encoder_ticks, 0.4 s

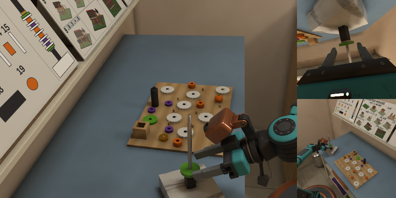R joints -51 -19 134 -81 43 102, 497 294 935, 91 5 -41, -5 100 0, 64. Camera 423 1002 1564, 22 -83 -52, -97 -22 -7
1473,1830,3573,1128,2536,3205,64

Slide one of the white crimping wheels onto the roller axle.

1542,1727,3595,1326,2506,2979,64
